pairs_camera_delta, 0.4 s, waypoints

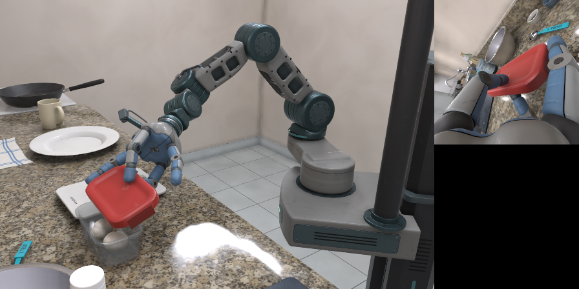R -163 67 753, -31 59 -75, 28 81 52, 0, tips 0 -7 157, 100 0 155, 0 10 157, -98 0 156. Camera 452, 0 -93 -36

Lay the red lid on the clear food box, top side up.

position x=-9 y=+22 z=+2 rotation rx=-0.9 ry=+1.2 rz=-0.5 thumb thumb_x=+0 thumb_y=+7 thumb_z=-4 index index_x=-2 index_y=+0 index_z=+1 middle middle_x=+0 middle_y=-11 middle_z=-6 ring ring_x=+0 ring_y=+0 ring_z=+0
